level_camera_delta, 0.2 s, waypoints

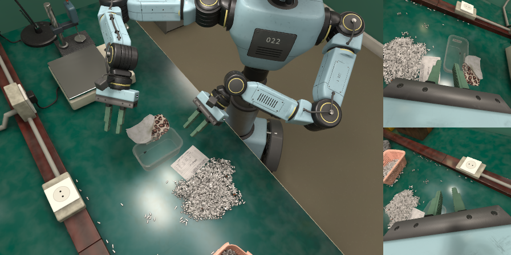R -191 733 451, -15 70 -69, -98 -1 21, 24. L 43 808 501, -62 66 -42, -60 -6 80, 29. Camera 957, 5 85 53, 100 -6 0

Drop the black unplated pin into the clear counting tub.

done
